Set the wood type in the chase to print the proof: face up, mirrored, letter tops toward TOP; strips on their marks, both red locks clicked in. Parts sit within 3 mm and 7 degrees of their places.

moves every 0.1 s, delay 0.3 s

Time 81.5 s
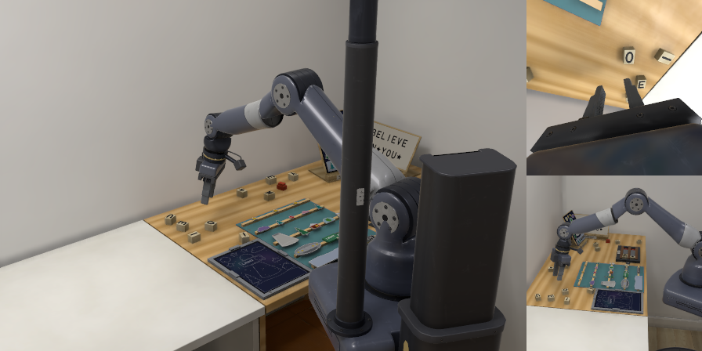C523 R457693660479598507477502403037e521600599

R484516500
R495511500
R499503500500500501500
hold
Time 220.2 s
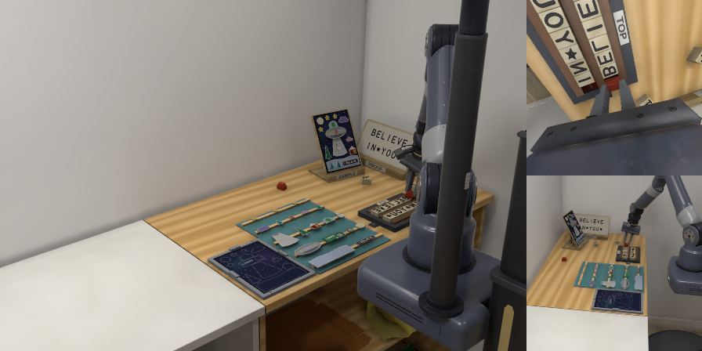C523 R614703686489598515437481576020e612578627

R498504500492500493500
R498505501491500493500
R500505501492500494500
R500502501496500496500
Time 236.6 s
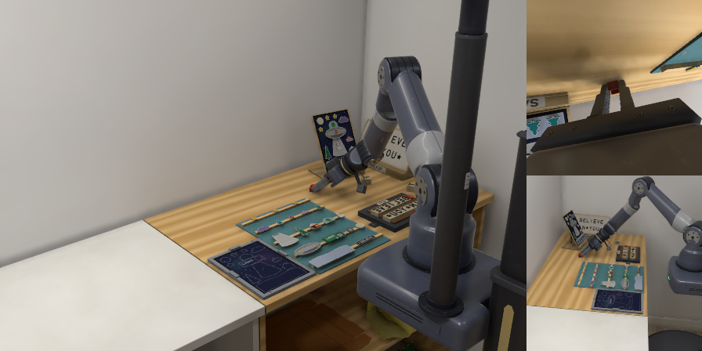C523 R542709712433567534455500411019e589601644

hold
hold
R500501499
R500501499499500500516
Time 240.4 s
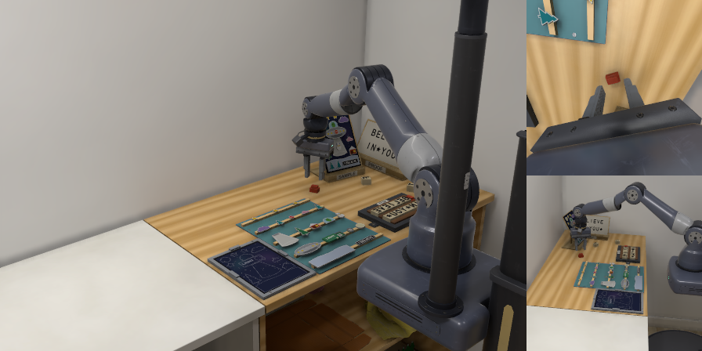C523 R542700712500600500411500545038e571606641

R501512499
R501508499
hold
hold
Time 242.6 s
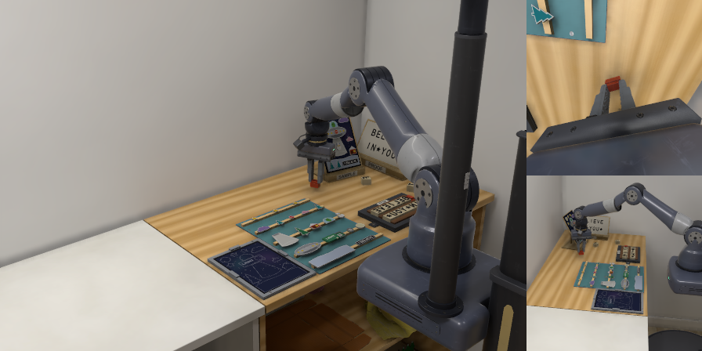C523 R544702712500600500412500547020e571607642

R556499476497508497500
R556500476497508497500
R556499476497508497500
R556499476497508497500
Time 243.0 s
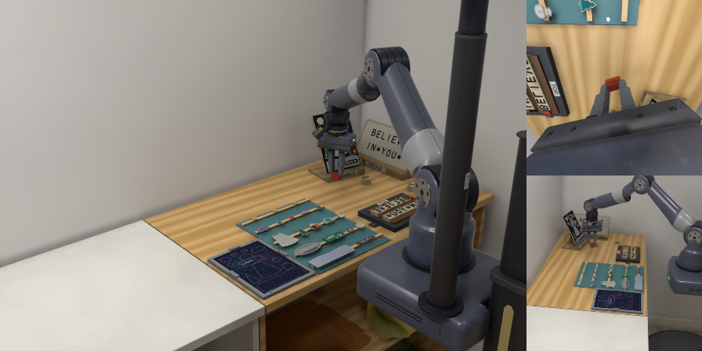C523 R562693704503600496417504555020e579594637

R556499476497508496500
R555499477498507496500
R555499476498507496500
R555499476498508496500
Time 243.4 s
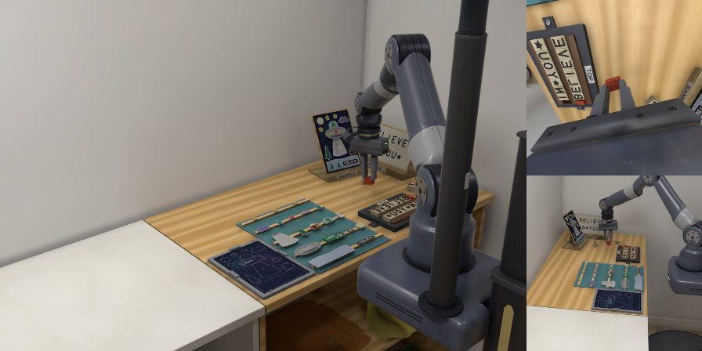C523 R586694694506599492424510565020e591585633

R553502477497507496500
R548505479498506497500
R533511485499504498500
R516514491499502499500
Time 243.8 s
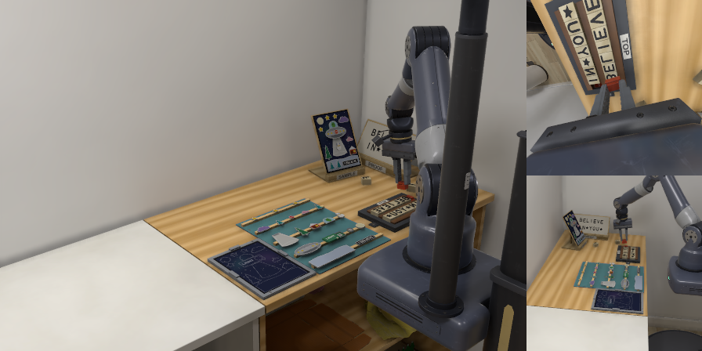C523 R610694684510599488433516572020e601580629

R505510496
hold
hold
hold
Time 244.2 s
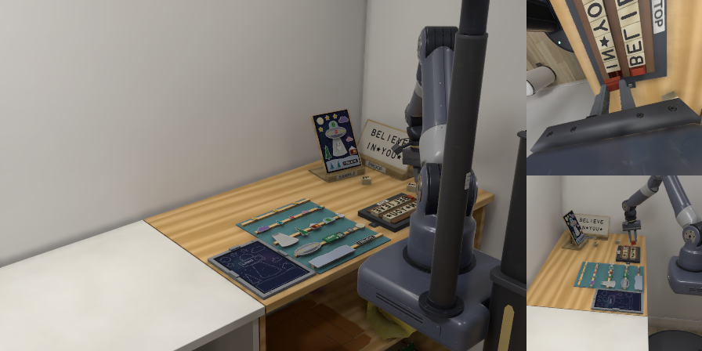C523 R622699678511598485437519575020e608580629

hold
hold
R499500500
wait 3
R500503499501501499500
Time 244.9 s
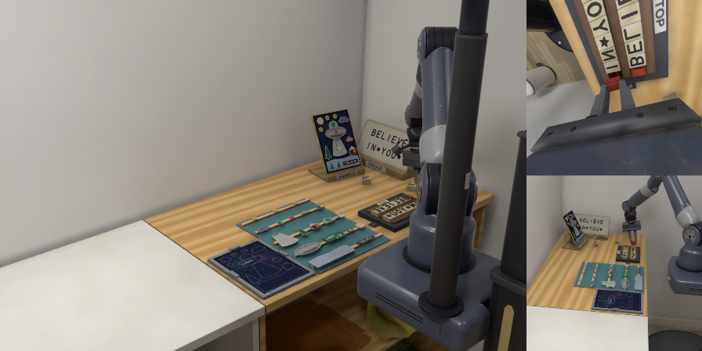C523 R622699678512598485437519575020e609580629

R500507499
R499508499
R499507499
R497504499
R495501499
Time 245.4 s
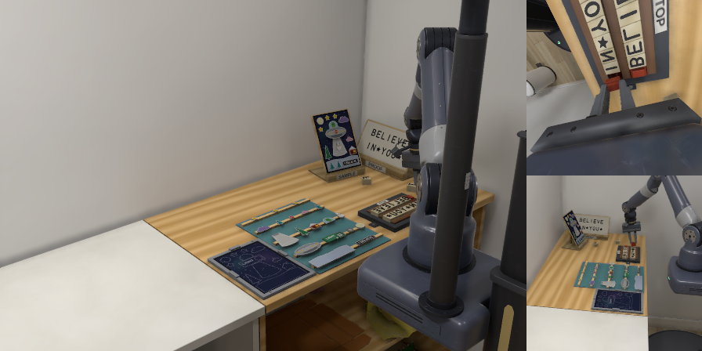C523 R622700678512598486438519576020e608581630

R496500499502500501500
R498500499503500502500
R500502499506500504500
R501504499508500507500
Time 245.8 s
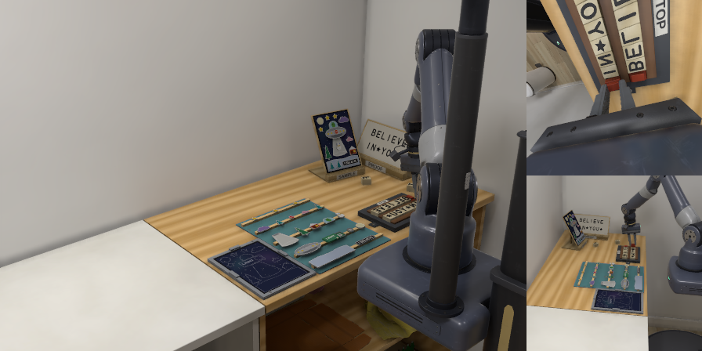C523 R620703678512598486438519576020e608582631

R502504499509500508500
R502504499507500506500
R501503499504500503500
hold
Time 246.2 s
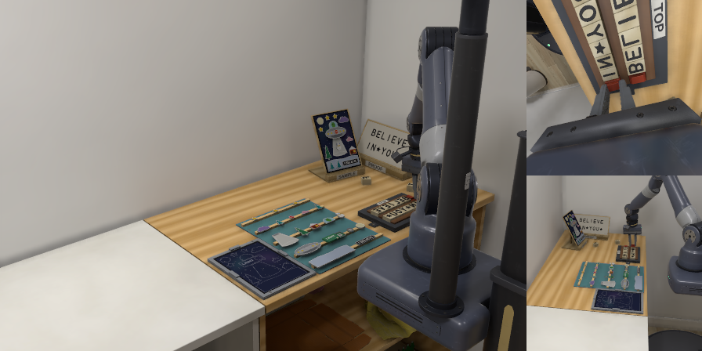C523 R620704678506600494437509577020e610580629

hold
hold
R500502499
R500504499
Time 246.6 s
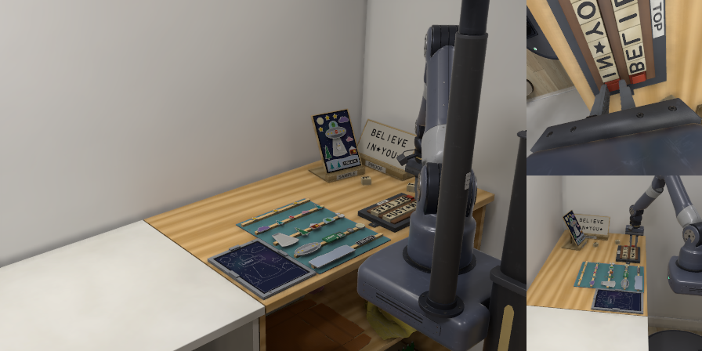C523 R621705677500600501436500577020e612579627

R500506499
R500506500
R500509500
R500512500
R500513500
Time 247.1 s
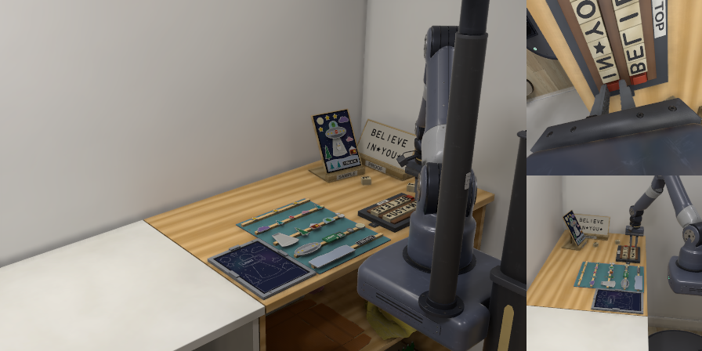C523 R621706677500600501436500577020e612580628

R500513500
R500514500
hold
hold
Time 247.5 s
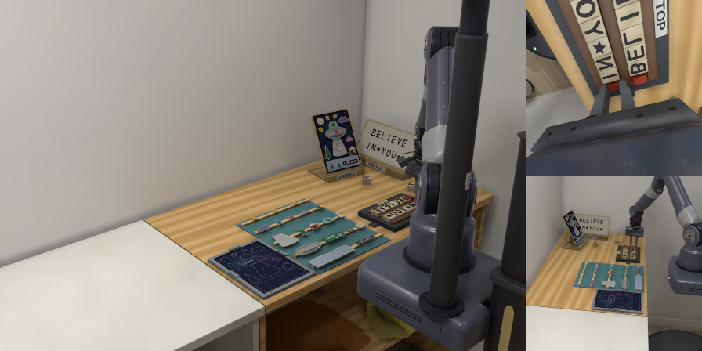C523 R621707677500600501436500577021e612580629

R500511500
R500507500
R500504500
R500502500
R500501500
R500500500
R500499500
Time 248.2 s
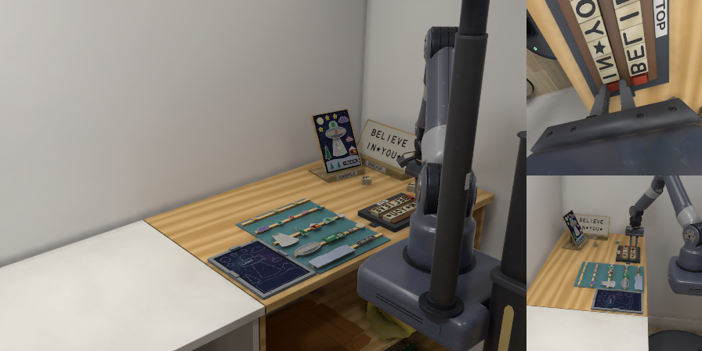C523 R621707677501600501436500577020e612580628

hold
R500498500
hold
hold
R500498500500500500517
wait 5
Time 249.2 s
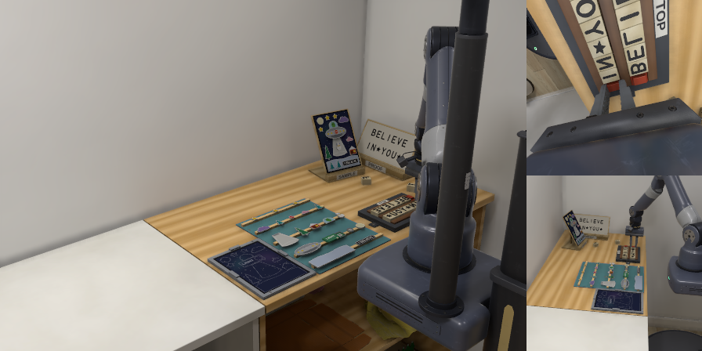C523 R621707677501600500436500577021e612580628

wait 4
R500500499
hold
hold
R500489499
R500477496
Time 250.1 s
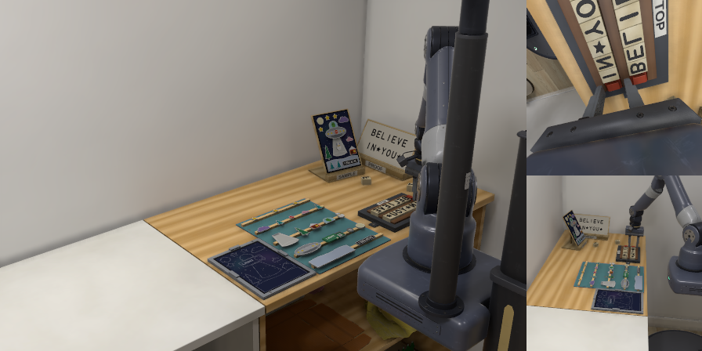C523 R621706677500600500436500577037e612580628

R501463485
R502456472
R502455460
R502462452
R503464448
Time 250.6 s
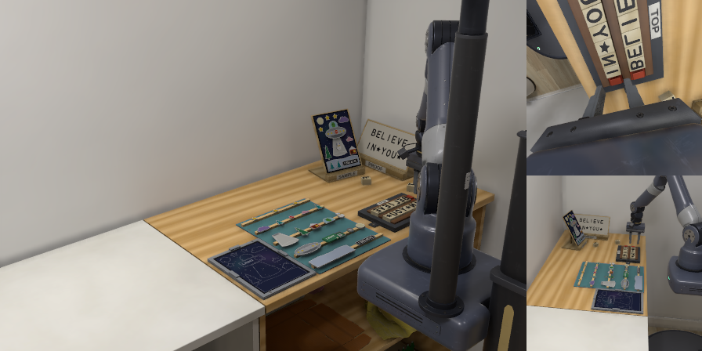C523 R621698675501600500436500577037e611574622

R503467452499500501500
R502473462
R501482474
R500492487
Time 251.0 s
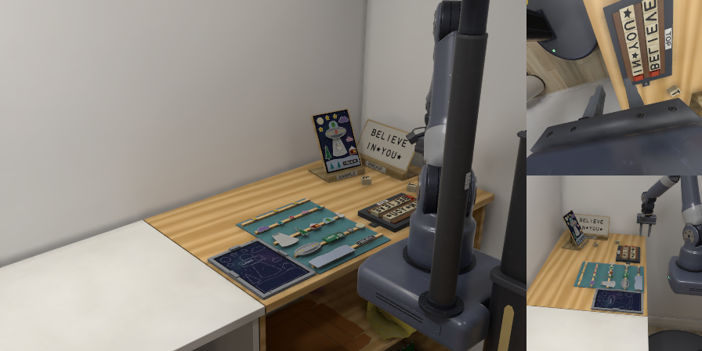C523 R622680655501600501436500577037e609560599

hold
hold
hold
hold
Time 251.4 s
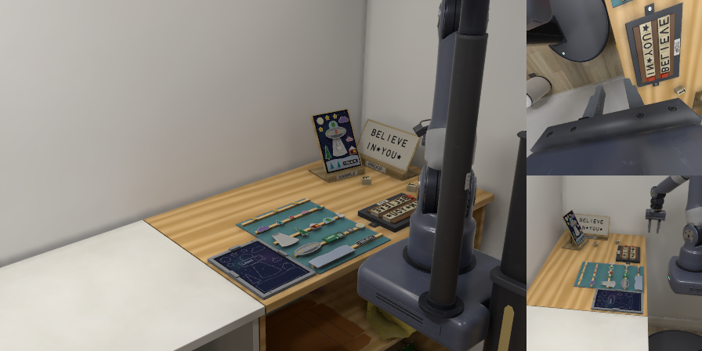C523 R622672643500600501436499577037e607555584

R500499501
hold
hold
hold
hold
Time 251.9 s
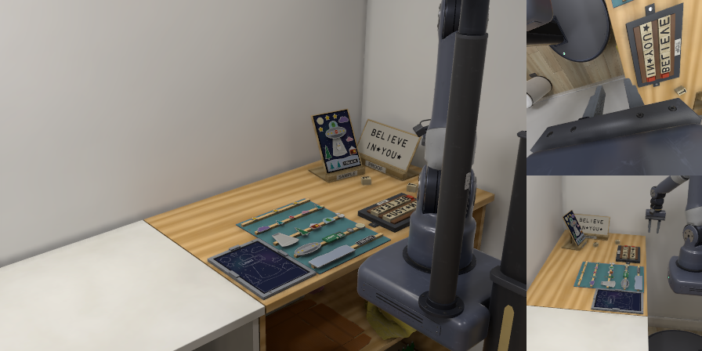C523 R622672644500600500436500577037e607555584

hold
hold
hold
hold
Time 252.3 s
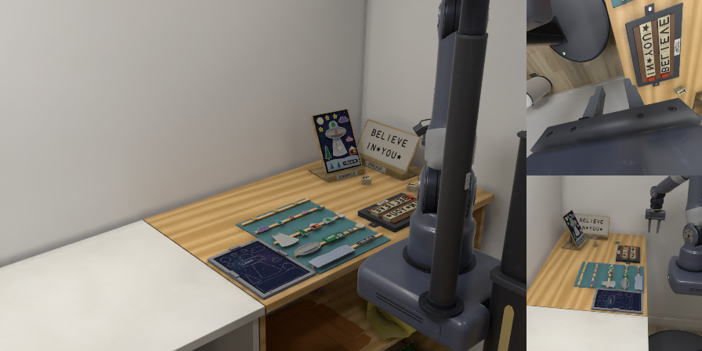C523 R622672644500600500436500577037e607555584

hold
hold
hold
hold
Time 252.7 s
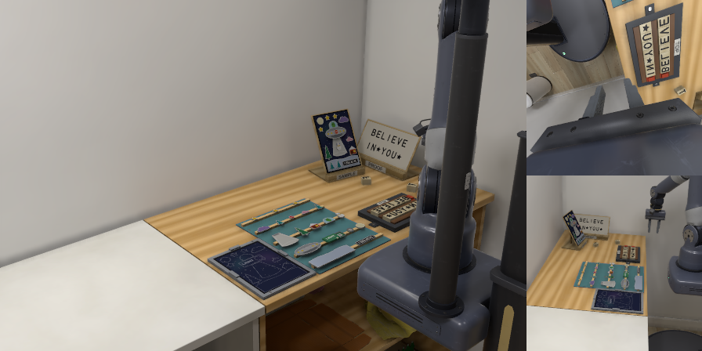C523 R622672644500600500436500577037e607555584

done
